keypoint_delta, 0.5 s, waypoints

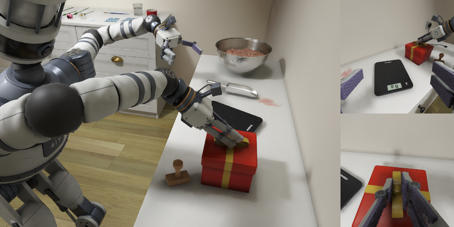R 162 437 552, 78 62 -10, -13 0 -99, 16. L 65 368 919, 58 29 -76, -79 -2 -61, 120. Camera 569, 0 55 83, 100 0 0

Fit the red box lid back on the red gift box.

R499508500501500494502500505
